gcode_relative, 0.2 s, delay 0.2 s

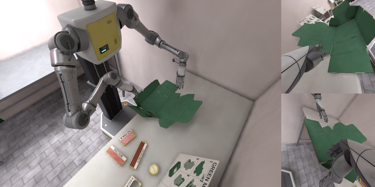R 271 -29 929, 0 -1 -100, 84 54 -1, 80, tips 11 2 135, 25 98 136, 6 99 135, -11 100 131. L 502 401 843, 3 -9 -100, -41 91 -9, 40, tips 30 -104 101, 29 -155 104, 5 -166 110, -19 -157 105. Base. Camera 742 -484 1723, -40 50 -77, 82 58 -5

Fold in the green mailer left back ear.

T1 G91 G1 X37.7 Y25.1 Z-0.3 A0.1 B0.0 C4.5 S69.8
T1 M100 (thumb) -0.2 5.7 0.5
T1 M100 (index) -0.5 -3.5 -0.5
T1 M100 (middle) 0.0 -3.6 -0.5
T1 M100 (ring) 0.0 -1.1 0.0
T2 G91 G1 X12.1 Y-5.2 Z-25.9 A0.6 B0.1 C-0.4 S40.1
